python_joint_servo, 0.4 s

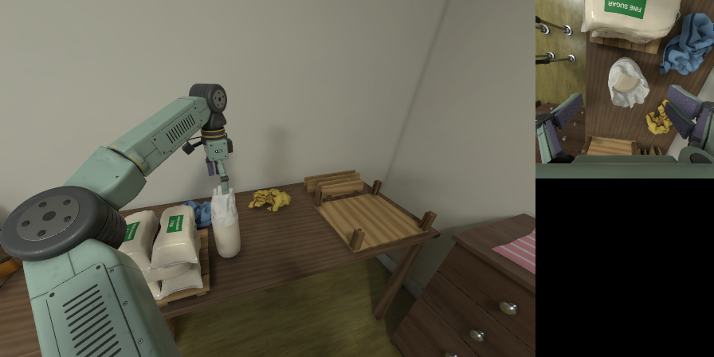R joints -32 113 74 74 71 111 -143, 766 -82 301, 0 1 -100, 100 8 0, 120. Torso joints 601. Base. Camera 240 -34 597, 81 -32 -48, -37 -93 0
arm.servo_j([-0.559, 1.974, 1.293, 1.289, 1.240, 1.935, -2.502])
arm.gripper.move(0.120)
torso.move(0.601)
base.move(0.000, 0.000, 0.000)

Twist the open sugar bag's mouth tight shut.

arm.servo_j([-0.569, 1.953, 1.305, 1.323, 1.248, 1.909, -2.514])
arm.gripper.move(0.112)
